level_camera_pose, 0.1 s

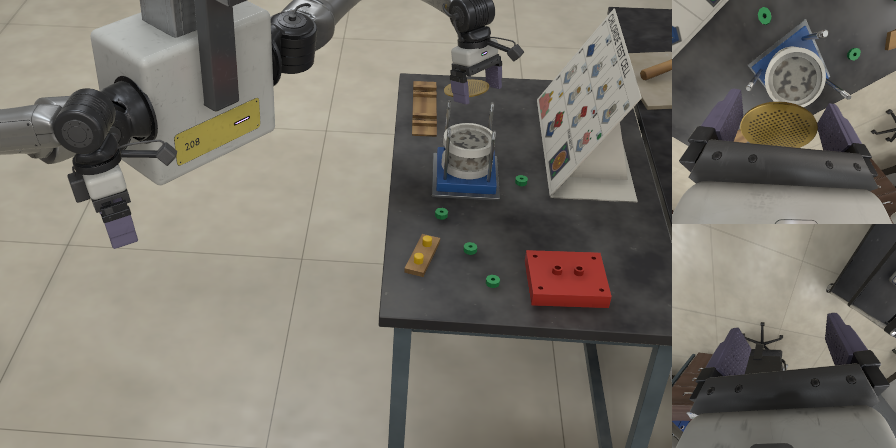R -334 908 1183, 14 99 -6, 37 -10 -92, 94. L 308 1070 1862, 14 98 -17, -76 -1 -66, 93. Base. Camera 2088, 0 61 79, 100 0 0
R417727546514599494537490408094 L577768715514598483424499434093 B500500500

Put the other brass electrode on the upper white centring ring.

L578769707515597482424499435085
